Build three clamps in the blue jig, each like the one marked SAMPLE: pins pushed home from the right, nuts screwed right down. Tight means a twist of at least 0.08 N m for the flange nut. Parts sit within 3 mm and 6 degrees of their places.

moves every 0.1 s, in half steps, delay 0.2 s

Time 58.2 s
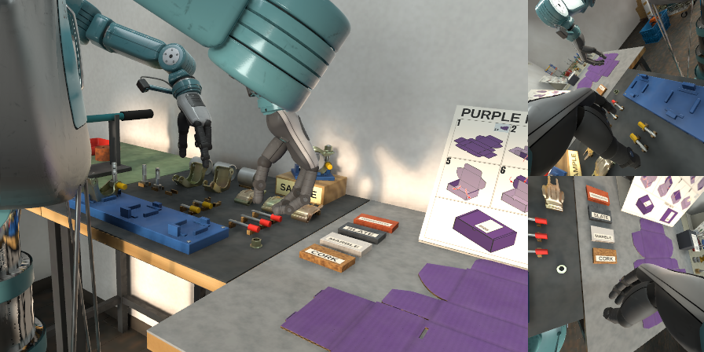C515 R506553411456588483590545501017t515531624i521563625m504563625e503497346 L466555488501600502438499578055t516503624i515408626m506457574e389484528

L488514604503496495500i500504492
L488514604506494493500t499497494
L488514604510492492500t500498499i500501500
L486514602511490490500t499500498i500499500
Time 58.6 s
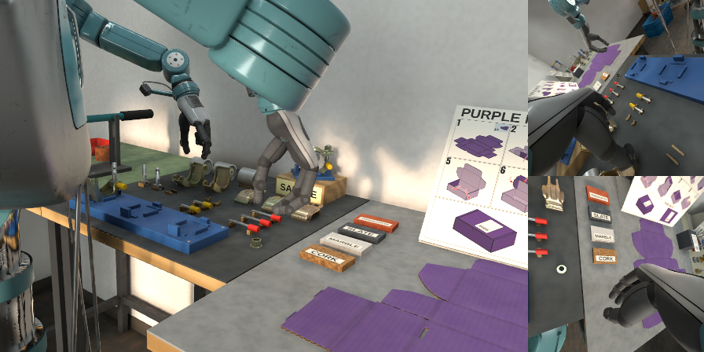C515 R506553411456588483590545501017t515531624i521563625m504563625e503497346 L463557508504600503436500576040t516492619i516416618m506457574e383482528

L486514602513488489500t498500499
L486514604516486488500t500500498
L486514602516484486500e492498500
L487516600517484484500e494502498
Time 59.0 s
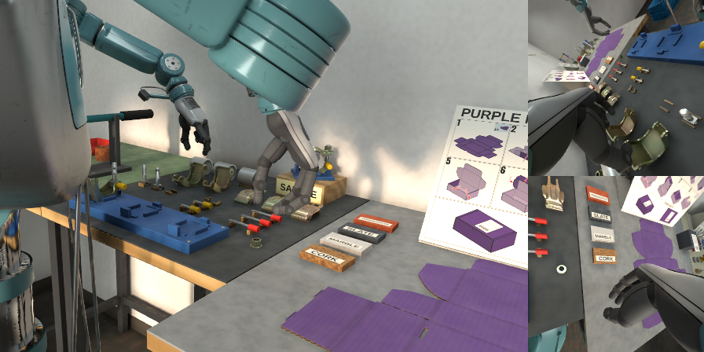C515 R506553411456588483590545501017t515531624i521563625m504563625e503497346 L460561533511599512429499571039t514491616i516416617m506457574e380481528

L489514598517484484500e499508498
L489516590516484488500
L492518564513488491500
L494522538508494494500
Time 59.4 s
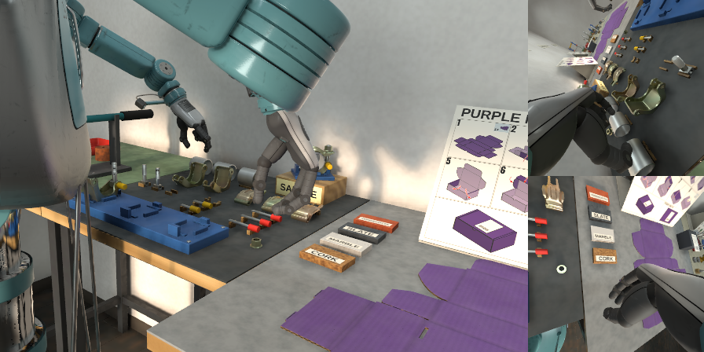C515 R506553411456588483590545501017t515531624i521563625m504563625e503497346 L458564554519595525421500562039t515490615i516415616m506457574e379482528

L498514516
hold
L500500500
hold
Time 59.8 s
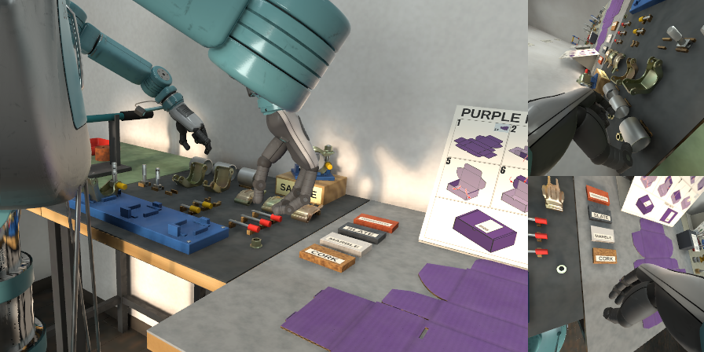C515 R506553411456588483590545501017t515531624i521563625m504563625e503497346 L457567562522593530419500558039t515490615i516415616m506457574e380486527

hold
L505520505500498500500
L510538511
L512542511500498500500
L509536513
L507532512
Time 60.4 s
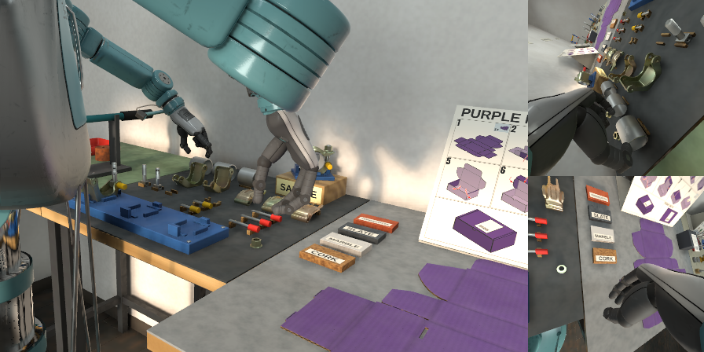C515 R506553411456588483590545501017t515531624i521563625m504563625e503497346 L458571563522593530418500558039t515490615i516415616m506457574e383489526

L506528508
L503516505
hold
hold
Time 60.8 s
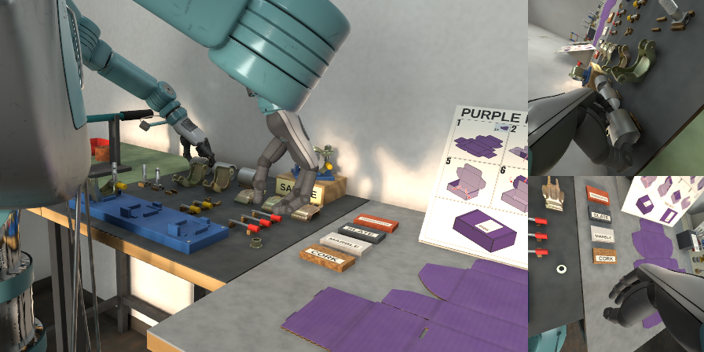C515 R506553411456588483590545501017t515531624i521563625m504563625e503497346 L460578565522593531418500557039t515490615i516415616m506457574e390496523

L500502500
hold
Lt501494492i500506492
Lt501489491i501511491
